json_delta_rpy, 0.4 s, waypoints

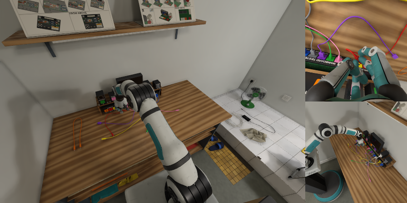R 772 107 115, 20 1 -98, 57 81 12, 22, tips 0 28 101, 21 -7 146, 10 10 148, -10 10 148, -22 -7 147. Base. Camera 20 154 866, 67 -30 -68, -41 -91 0

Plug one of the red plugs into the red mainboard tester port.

{"arm": {"position": {"x": 26.7, "y": -19.9, "z": 7.0}, "rotation": {"roll": 6.0, "pitch": -2.4, "yaw": -24.3}, "grip": 0.04, "thumb": {"thumb_x": 0.0, "thumb_y": -0.1, "thumb_z": 0.1}, "index": {"index_x": -0.1, "index_y": 0.1, "index_z": 0.0}, "middle": {"middle_x": -8.4, "middle_y": -2.2, "middle_z": -3.6}, "ring": {"ring_x": 8.3, "ring_y": -2.0, "ring_z": -3.3}, "little": {"little_x": 0.1, "little_y": -0.1, "little_z": 0.0}}, "base": {"forward": 0.0, "left": 0.2, "turn_left": 0.0}}
